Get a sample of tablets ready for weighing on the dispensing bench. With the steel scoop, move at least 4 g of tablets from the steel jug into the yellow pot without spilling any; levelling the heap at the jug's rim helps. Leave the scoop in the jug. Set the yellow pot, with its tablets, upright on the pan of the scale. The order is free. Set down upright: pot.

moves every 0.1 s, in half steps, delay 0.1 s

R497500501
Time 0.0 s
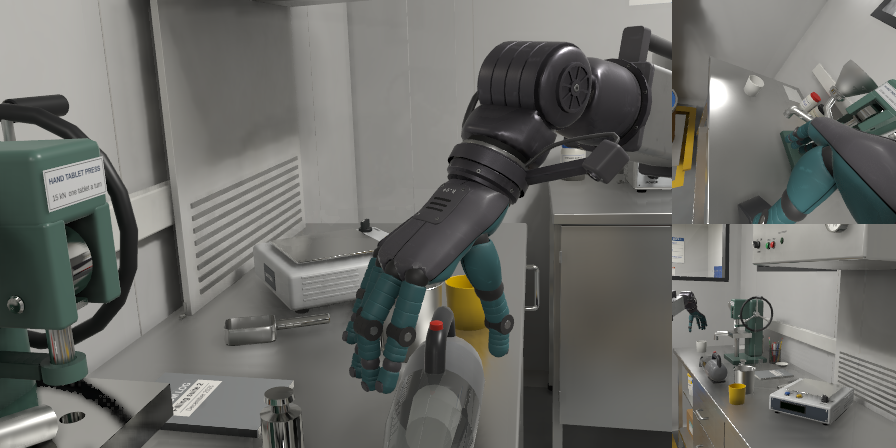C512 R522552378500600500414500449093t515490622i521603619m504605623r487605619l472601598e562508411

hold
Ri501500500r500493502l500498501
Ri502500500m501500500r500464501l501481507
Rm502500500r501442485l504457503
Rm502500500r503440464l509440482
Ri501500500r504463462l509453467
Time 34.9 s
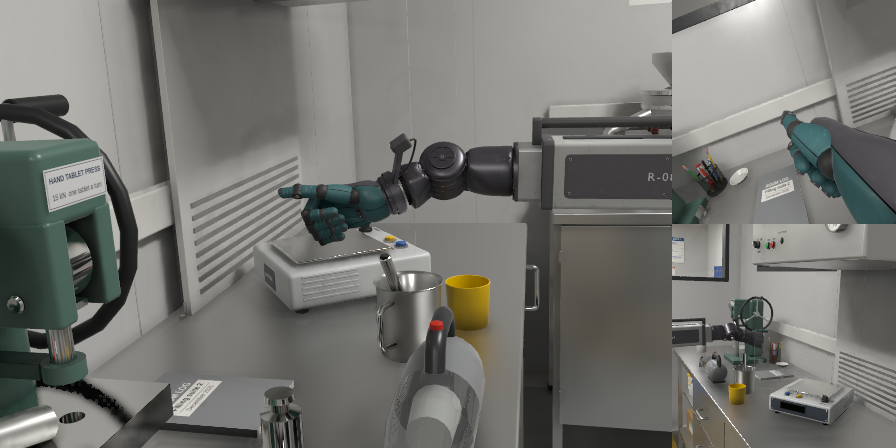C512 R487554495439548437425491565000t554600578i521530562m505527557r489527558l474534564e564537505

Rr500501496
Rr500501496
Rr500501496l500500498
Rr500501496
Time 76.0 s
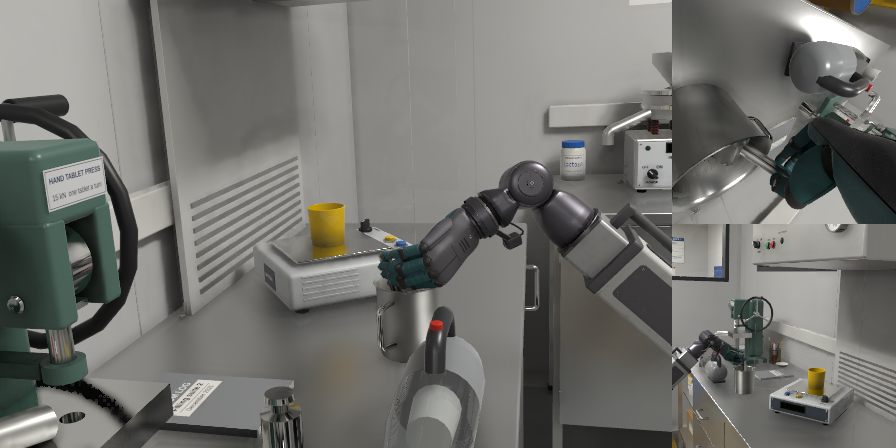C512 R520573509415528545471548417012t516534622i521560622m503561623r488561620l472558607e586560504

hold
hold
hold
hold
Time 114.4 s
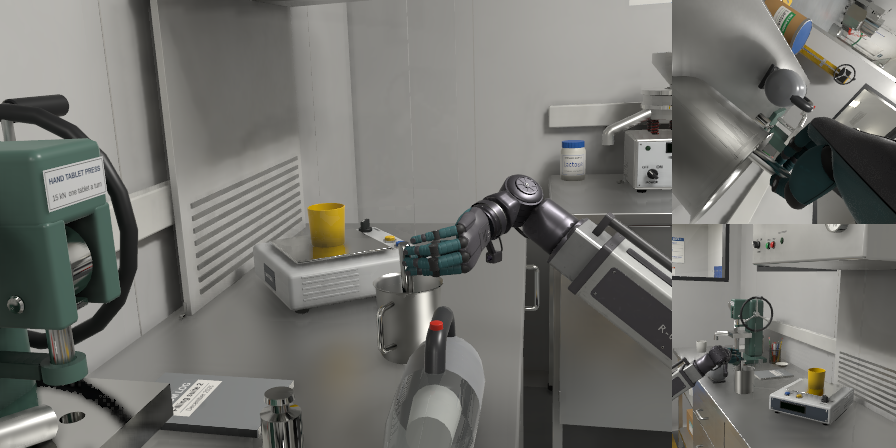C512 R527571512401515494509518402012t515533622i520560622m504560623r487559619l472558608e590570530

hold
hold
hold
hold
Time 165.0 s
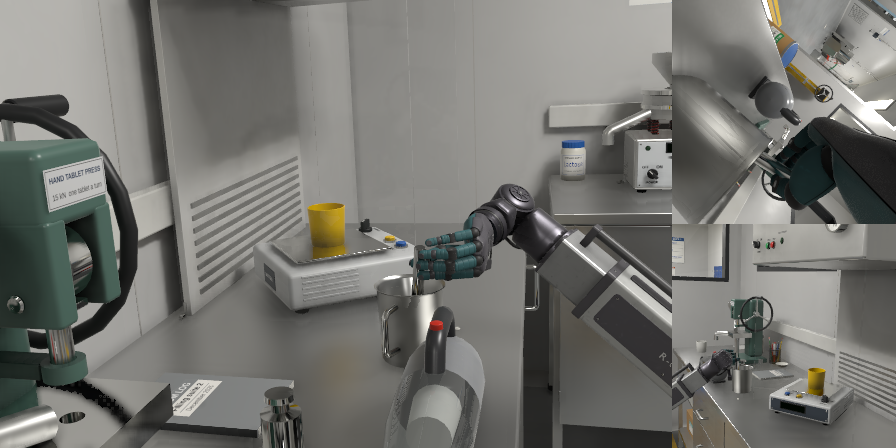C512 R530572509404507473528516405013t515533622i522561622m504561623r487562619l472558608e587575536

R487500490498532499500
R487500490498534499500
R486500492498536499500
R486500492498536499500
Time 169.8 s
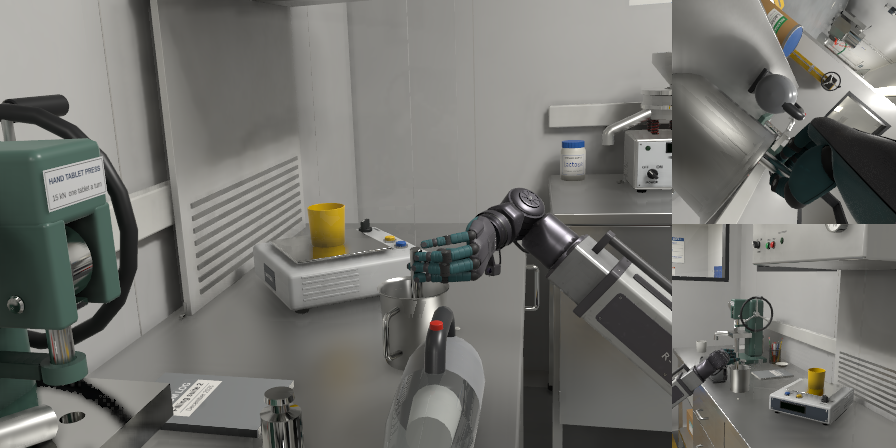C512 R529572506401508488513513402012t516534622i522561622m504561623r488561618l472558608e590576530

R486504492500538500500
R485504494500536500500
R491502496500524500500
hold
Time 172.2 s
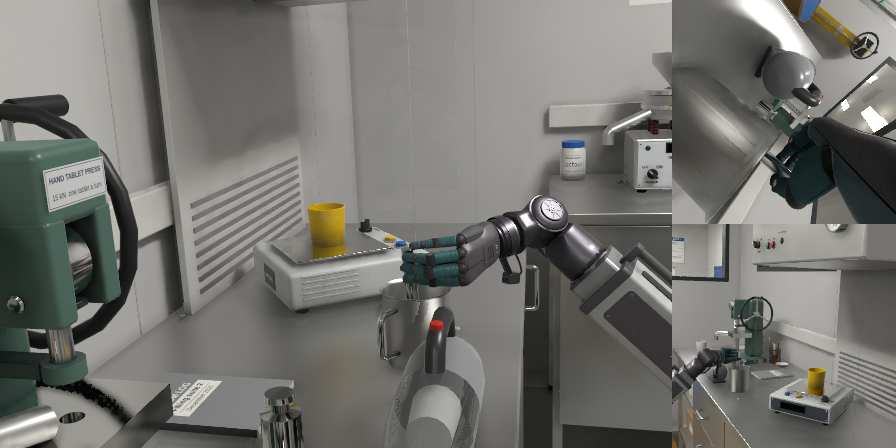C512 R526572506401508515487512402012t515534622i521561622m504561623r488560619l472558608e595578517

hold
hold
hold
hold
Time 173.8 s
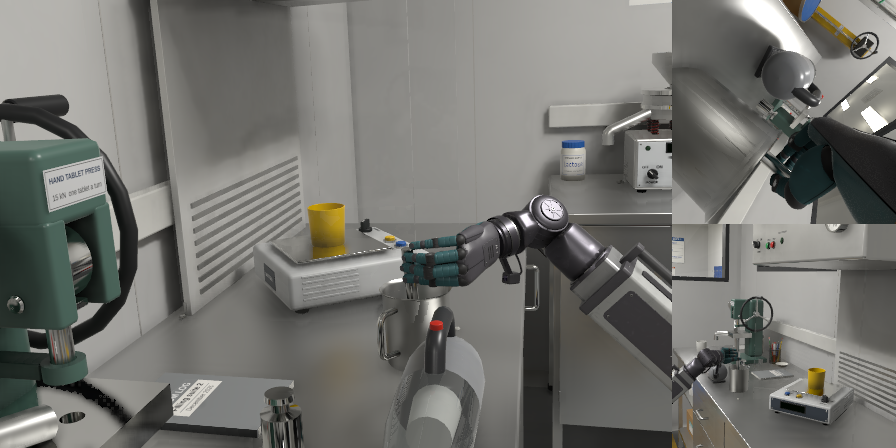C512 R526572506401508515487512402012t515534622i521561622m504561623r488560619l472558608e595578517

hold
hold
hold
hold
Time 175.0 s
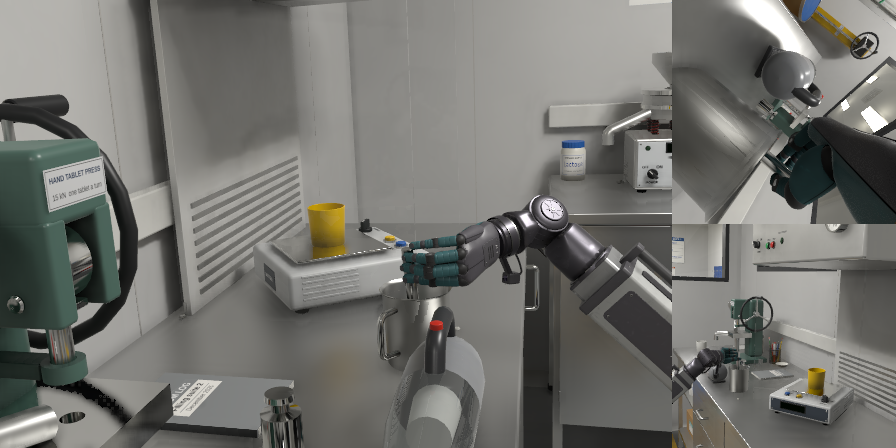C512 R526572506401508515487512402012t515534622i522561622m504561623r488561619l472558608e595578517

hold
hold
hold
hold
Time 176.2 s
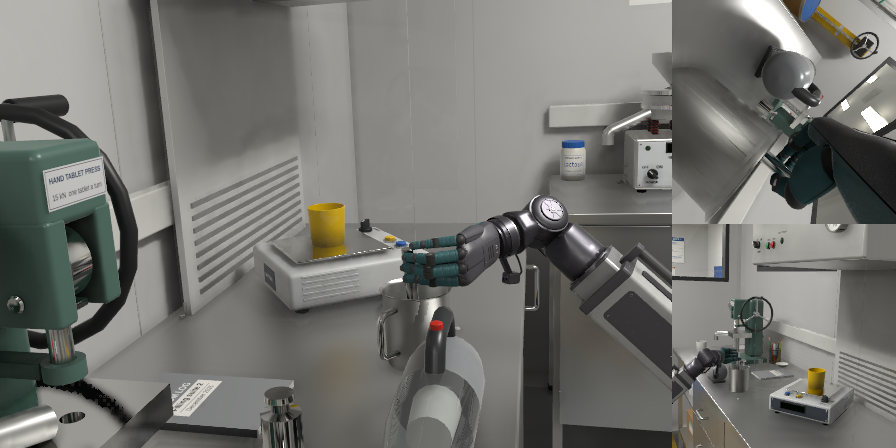C512 R526572506401508515487512402012t515534622i522561622m504561623r488561619l472558608e595578517

hold
hold
hold
hold
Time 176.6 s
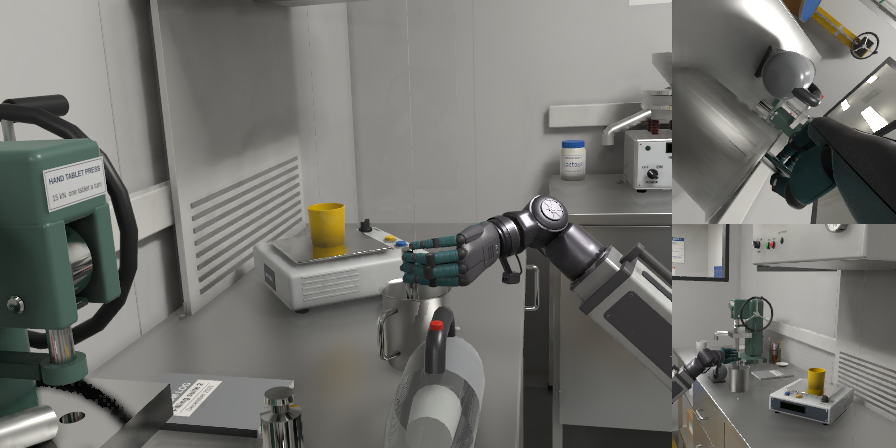C512 R526572506401508515487512402012t515534622i522561622m504561623r488561619l472558608e595578517

hold
hold
hold
hold
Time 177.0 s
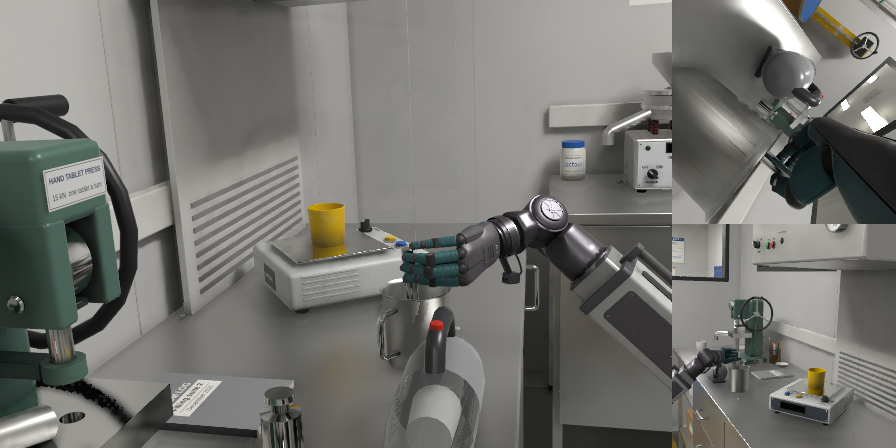C512 R526572506401508515487512402012t515534622i522561622m504561623r488561619l472558608e595578517

hold
hold
hold
hold
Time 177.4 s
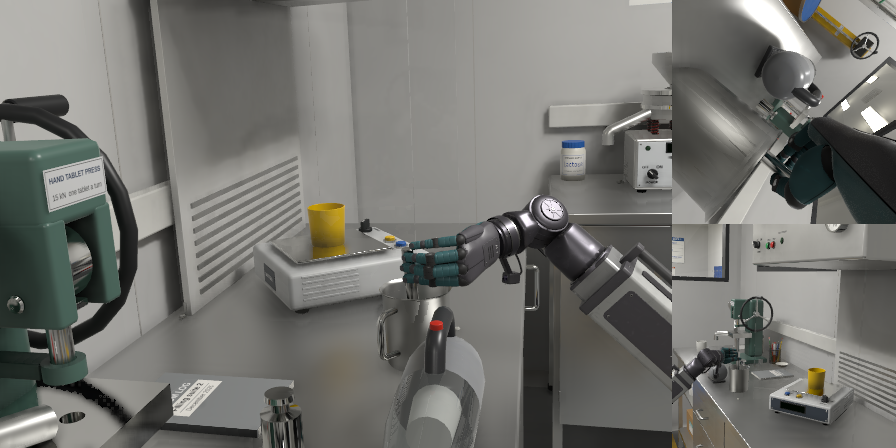C512 R526572506401508515487512402012t515534622i522561622m504561623r488561619l472558608e595578517

hold
Rt502513495i499493498m500497499
Rt500502499i500499500m500499500r500499500
Rt500499500i500501500m500501500r500501500
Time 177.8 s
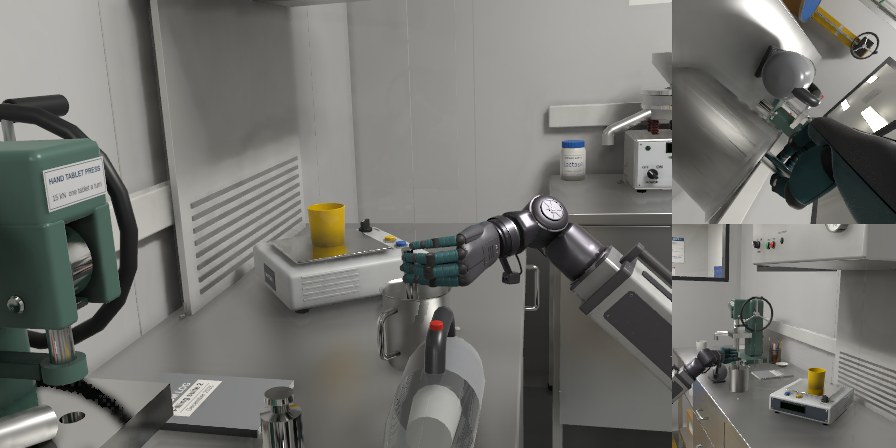C512 R526572506401508515487512402012t515534622i521561622m504561623r488561619l472558608e595578517

Rl500501500
Rt501500500i500501500m500501500r500502500l500502500
Rt501500500i500501500m500502500r500502500l500503500
Rt501497500i500504500m500504500r500504500l500505500
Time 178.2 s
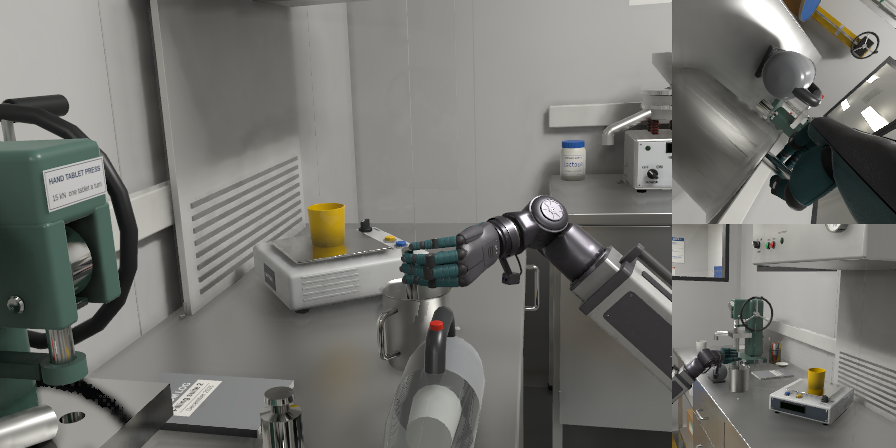C512 R526572506401508515486512402016t515532622i521563623m504562623r488562619l472560608e595578517

Rt500495500i500506500m500505500r500505500l501506500
Rm500504500l500510500
Ri500502500r500503500
R498500499498494499500i500499500
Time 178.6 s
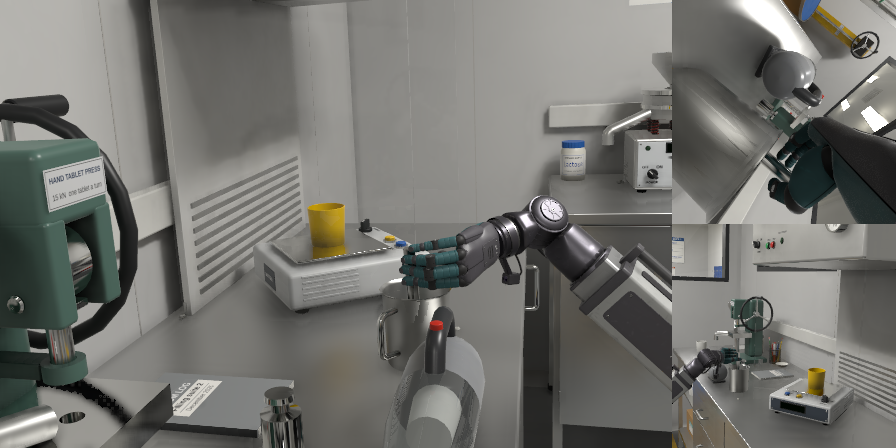C512 R526572506401508515486512402026t515527622i521569623m504567623r488567619l472569608e595578517

R501498503494480493500i500499500l500502500
R502498505492470488500
R501498507490464487500
R500498504491468490500
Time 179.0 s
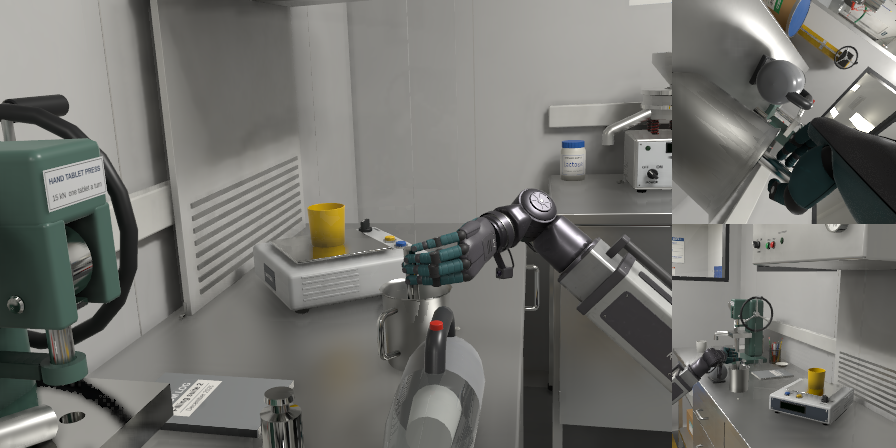C512 R527572506401514499502509400026t515527622i521568623m504568623r488568619l472572608e592576523

R499498502494482493500
hold
hold
R498500499
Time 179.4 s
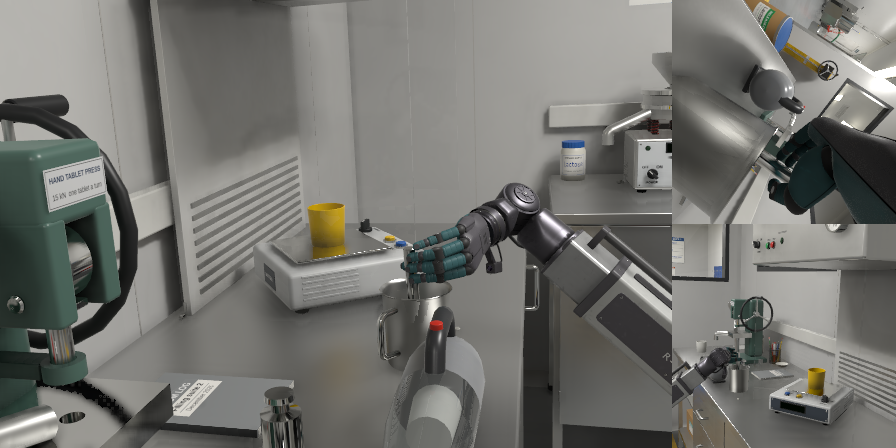C512 R527572506402517487514505401026t515527622i521568623m504568623r488568619l472572608e588574530

hold
hold
hold
hold
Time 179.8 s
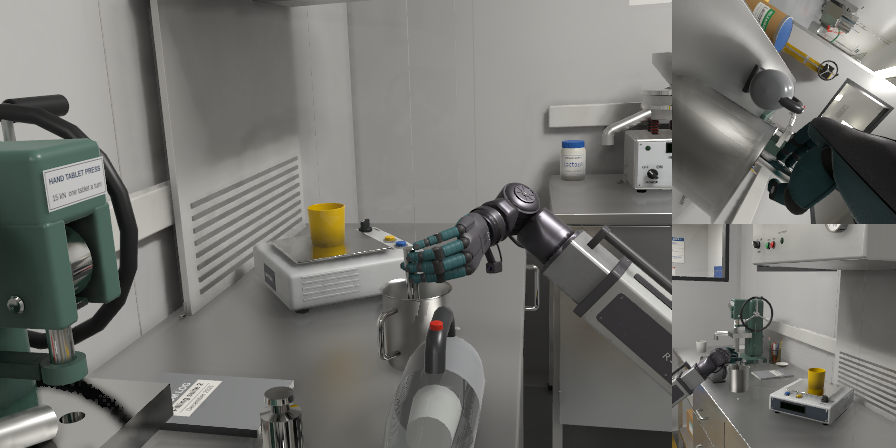C512 R527572506402517487514505401026t515527622i521568623m504568623r488568619l472572608e588574530

hold
hold
hold
R500500500
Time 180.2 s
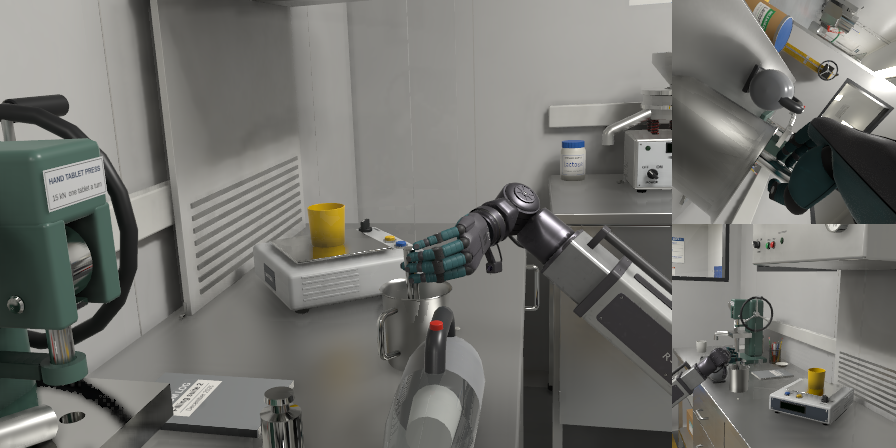C512 R527572506402517487513505401026t515527622i521568623m504568623r488568619l472572608e588574530

R503500503t500501500i500501500m500498500l500502500
Rt500505500i500497500m500495500r500496501l500498500
Rt500508500i500494500m500495500r500493501l500494500
Rt500504500i500491499m500495500r500493500l500491500
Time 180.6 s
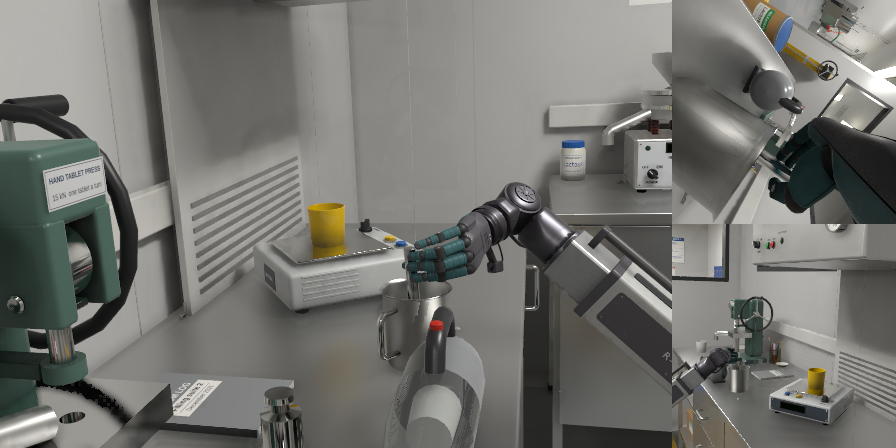C512 R527572507402517487513505401021t515530622i521566623m504565623r488566620l472571608e588574530

Rt500504500i500497500m500495500r500495500l501491500
Rt500503499i499501500m500499499r500496500
Rt501513495i499497499m500498498
Rt502521492i499491498m501496498r500496499
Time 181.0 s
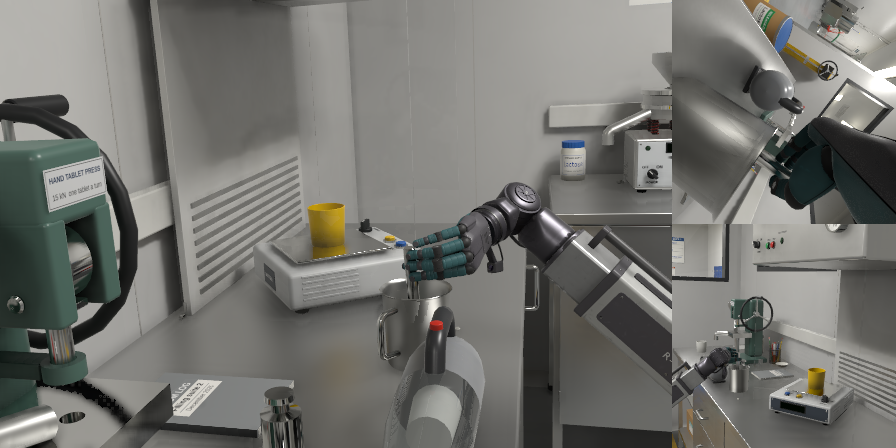C512 R527572507402517488513505401016t515532622i521563623m504562623r488561620l473561608e588574530

Rt503522491i500490497m501494498r500494498
Ri500489497m501493497l500499500
Rl500498500
Rt502521491m500493498
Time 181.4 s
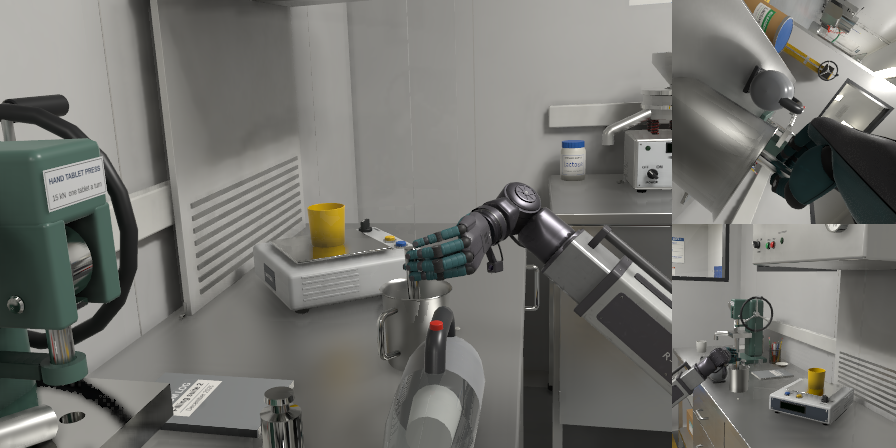C512 R527572507402517488513505401013t515534621i521562622m504561623r487561620l473560608e588574530

hold
hold
hold
hold
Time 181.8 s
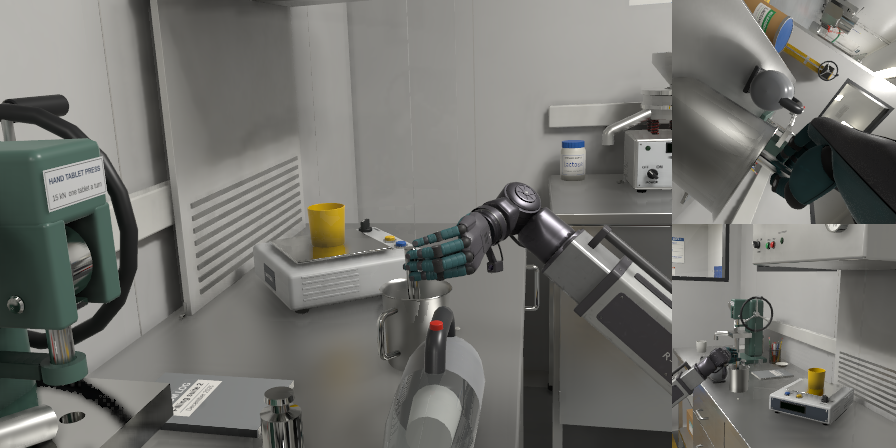C512 R527572507402517488514505401012t515534622i521562622m504561623r487561620l473559608e588574530

hold
hold
hold
hold
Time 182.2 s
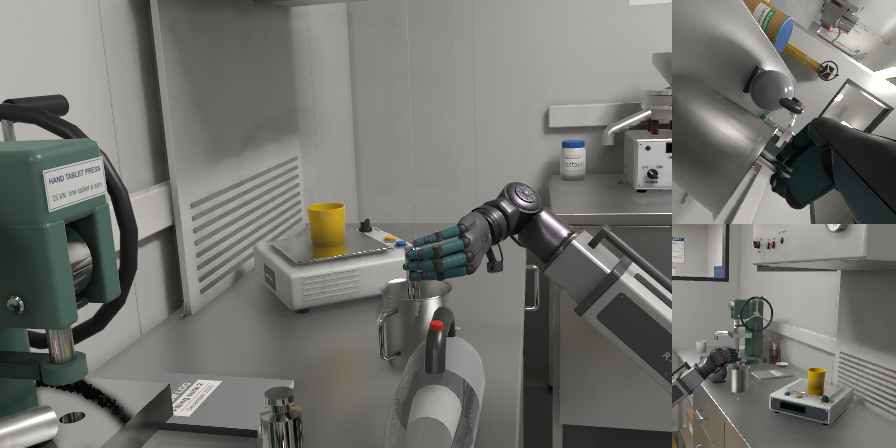C512 R527572507402517488514505401012t515534622i521562622m504561623r487561620l473559608e588574530

hold
hold
hold
hold
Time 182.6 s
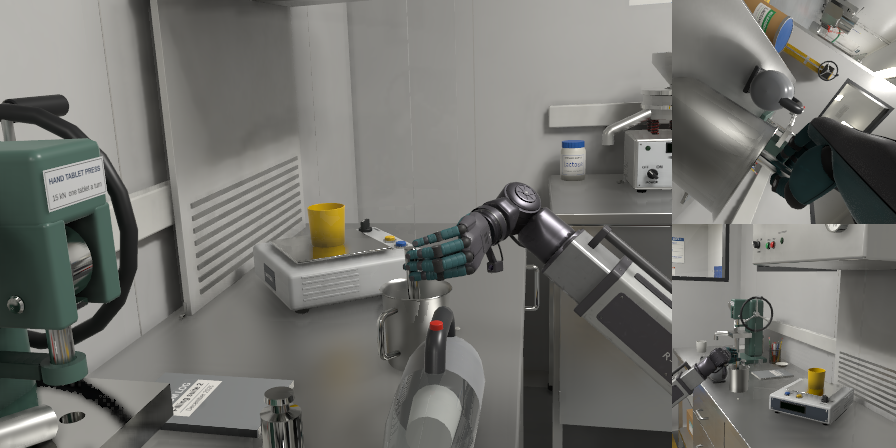C512 R527572507402517488514505401012t515534622i521562622m504561623r487561620l473559608e588574530

hold
hold
hold
hold
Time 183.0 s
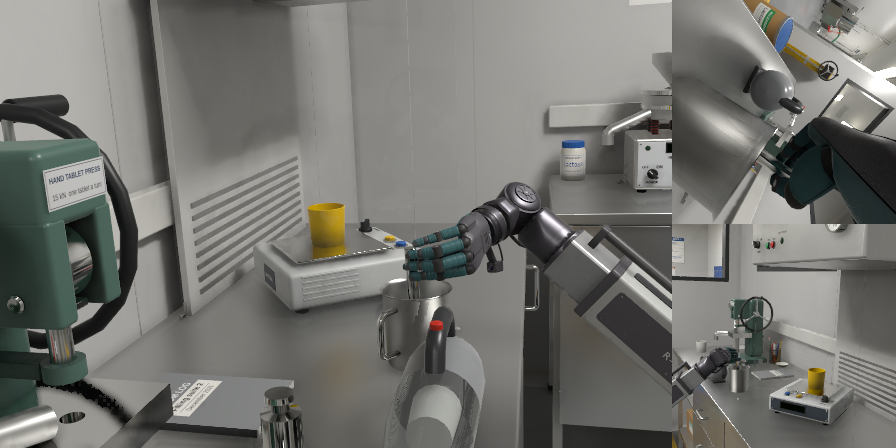C512 R527572507402517488514505401012t515534622i521562622m504561623r487561620l473559608e588574530

Rr501493498
hold
hold
hold
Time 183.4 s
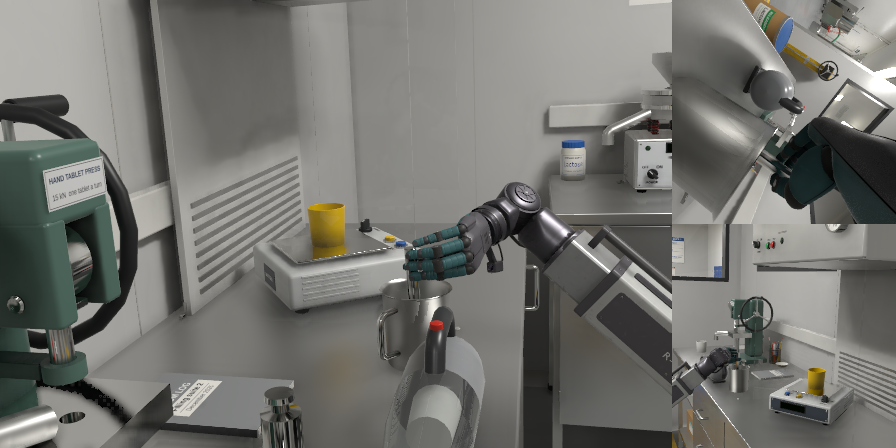C512 R527572507402517488514505401012t515534622i521561622m504561623r487561620l473559608e588574530

hold
hold
hold
hold
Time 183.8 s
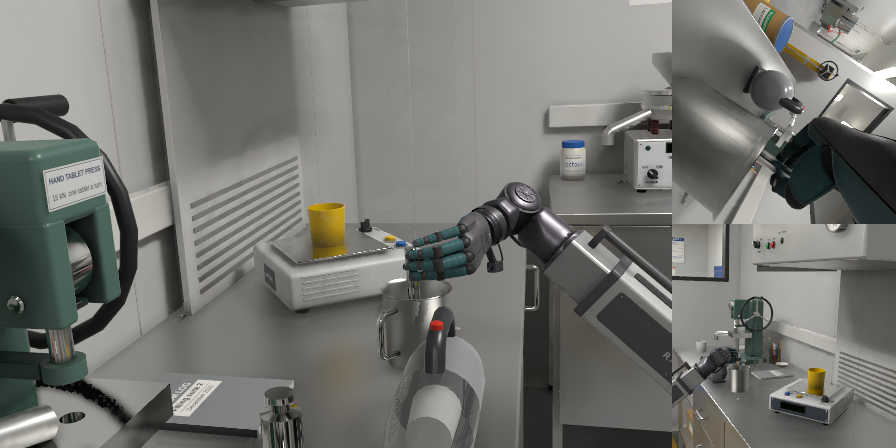C512 R527572507402517488514505401012t515534622i521561622m504561623r487561620l473559608e588574530

hold
R499498513491498500500
R499496526482496501500
R501496533478496501500
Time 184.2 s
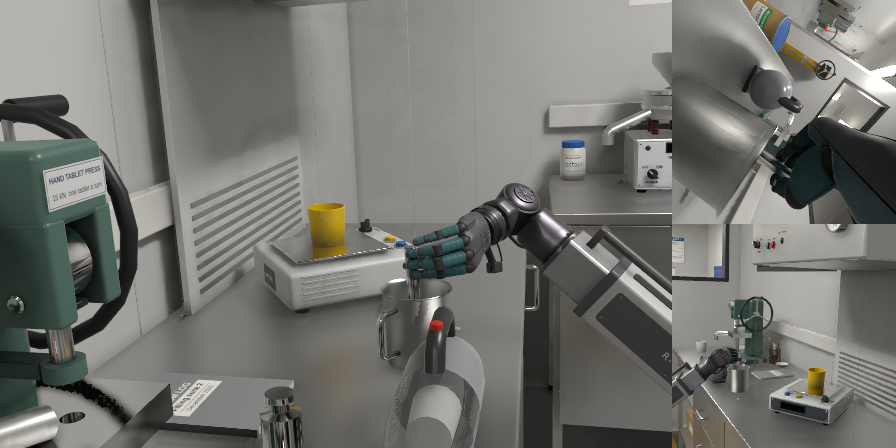C512 R528572509402516486514501401012t516534622i521562622m504561623r487560620l473559608e588575532

R499498532475496502500
R498498534473496501500
R495498535470496498500
R495500535470496498500
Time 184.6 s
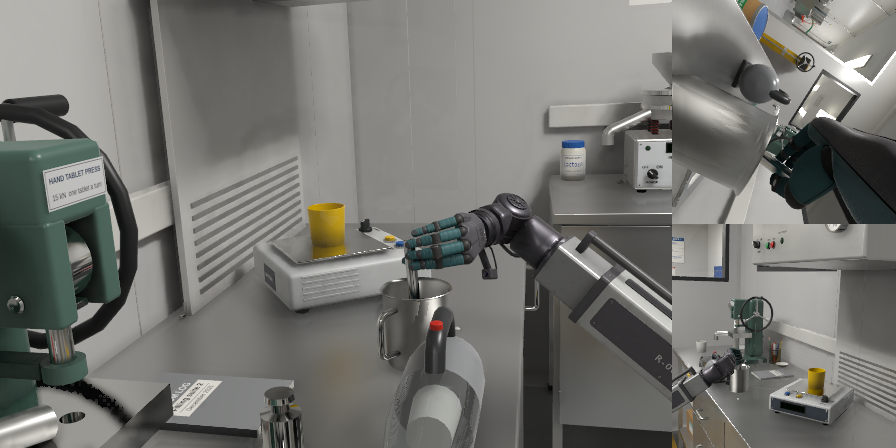C512 R528571516403512480518483403012t516534622i521562622m504561623r487560620l473559608e587579540

R494502532472496499500
R497498523478498499500
R496496514
R496496505496500498500
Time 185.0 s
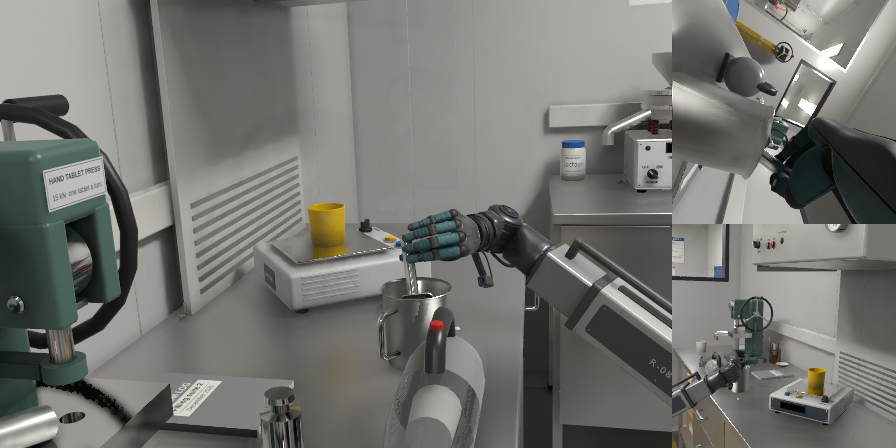C512 R527571522404510476520466408012t516534622i521562622m504561623r487560620l473559608e586584547

Rt500520492m500495498r501493497
hold
hold
hold
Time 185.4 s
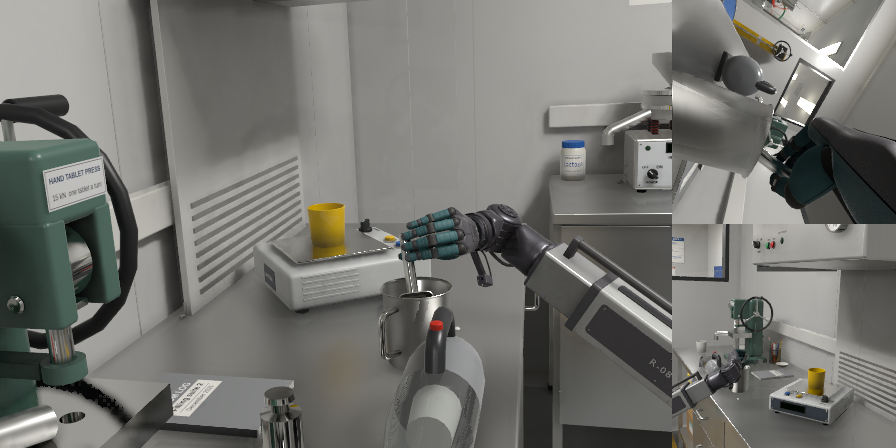C512 R527570523404510475520465408012t516534622i521562622m504561623r488560620l473559608e585584548

R499494497r501494498e500496500
R499482497e500484500
R498468499e500470500
R498460499e499462502
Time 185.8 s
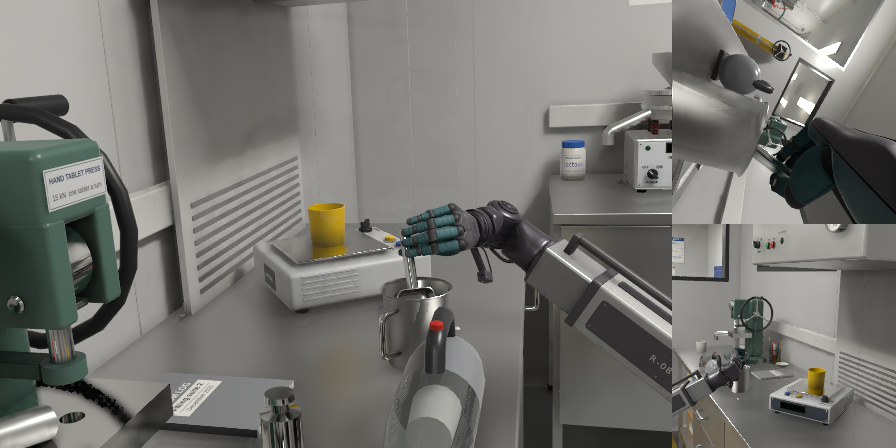C512 R527569522404510475520465408012t516534622i521562622m504561623r488560620l473559608e585583548

R498456499e500458500
R499466497e502466501
R499466497e503466499
R499464497e501464498
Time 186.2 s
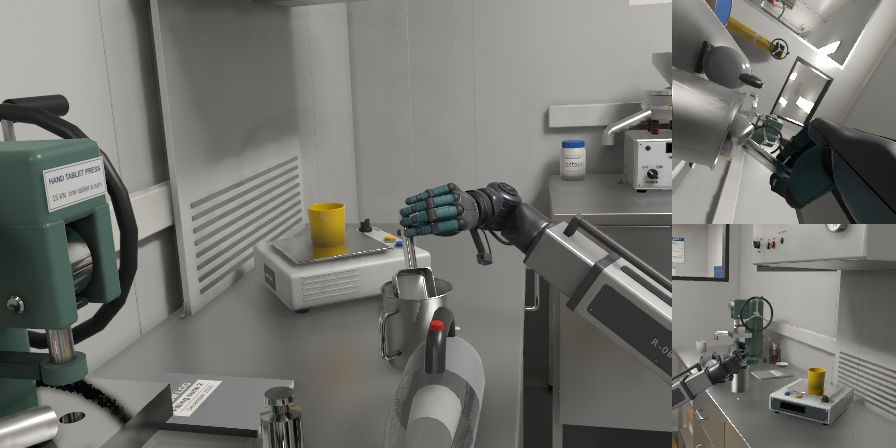C512 R527560523404510475520465408012t516534622i521562622m504561623r488560620l473559608e585575548

R499462497e502462501
R498460499e500460500
R498456499e500456500
R499456497e500458500
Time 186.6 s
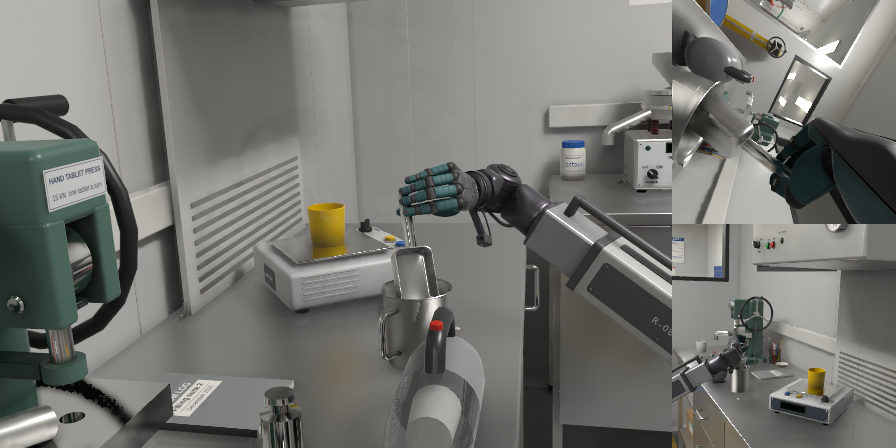C512 R527551523404510475520465408012t516534622i521562622m504561623r488559620l473559608e585566548

R499464497e502464501
R498462499t499520492e500462500
R498458499e500458500
R499460497e502460501
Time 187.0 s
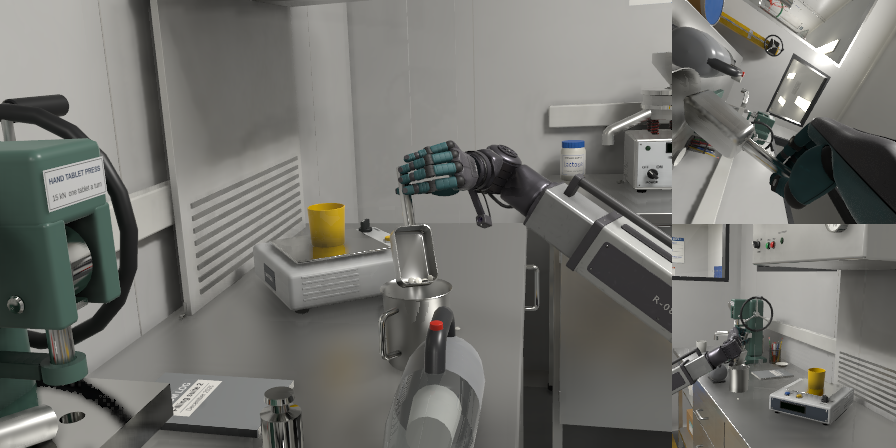C512 R527543523404510475520465408012t516534622i521562622m504561623r488559620l473559608e585558548

R499460497e501460498
R499460497e502460501
R498460499e500460500
R498466499e500466500
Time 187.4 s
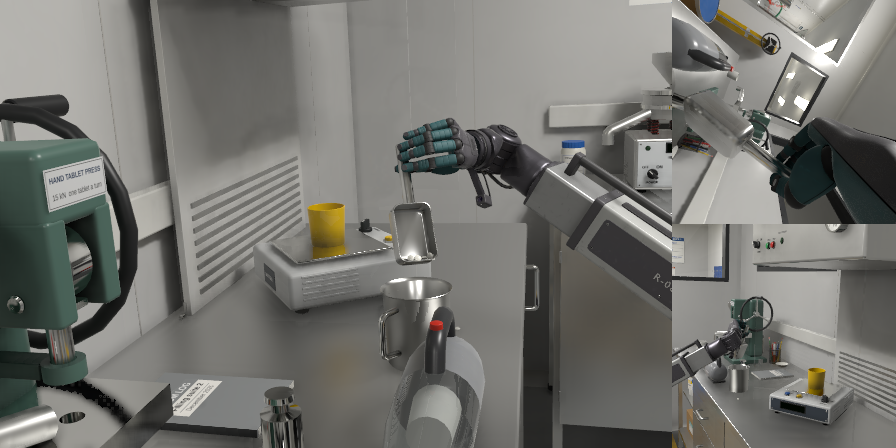C512 R527534523404510475520465408012t516534622i521562622m504561623r488559620l473559608e585549548

R498478499
hold
hold
R499498497e503496499
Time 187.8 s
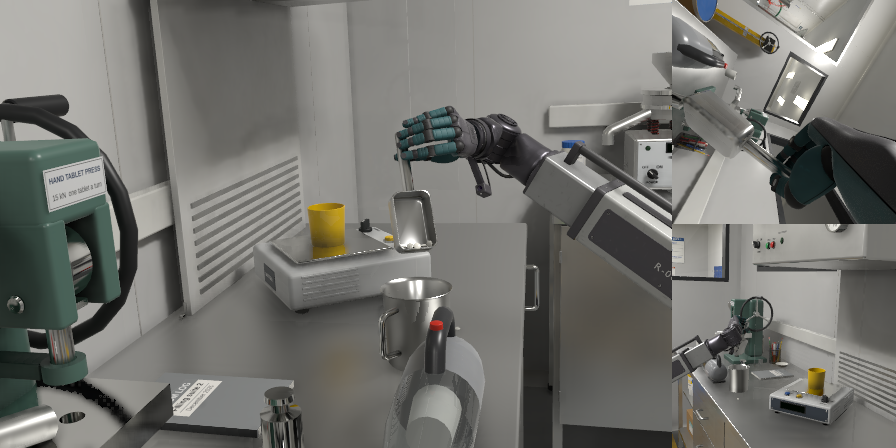C512 R527530523404510475520465408012t516534622i521562622m504561623r488559620l473559608e585545548

Re503496499
hold
R497504501496500498500
R496514514484500497500
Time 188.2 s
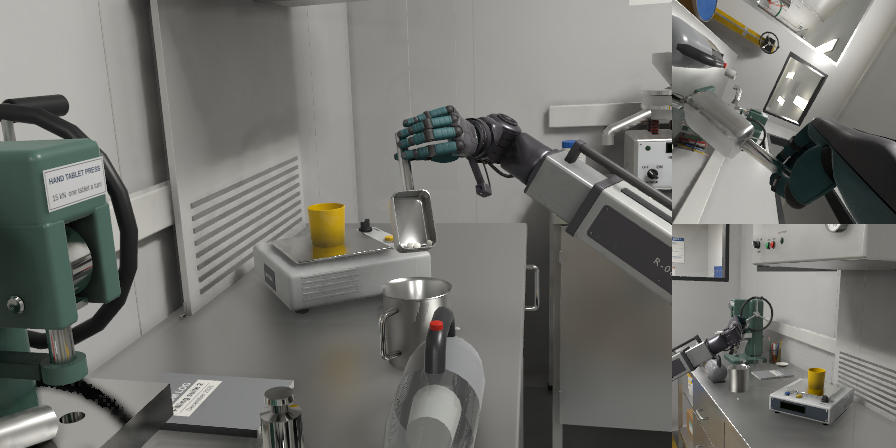C512 R527530523404510475520465408012t516534622i521562622m504561623r488559620l473559608e585544548

R493524525472500494500
R493532532466500492500t498520491
R491536531466500492500
R492538527466500494500
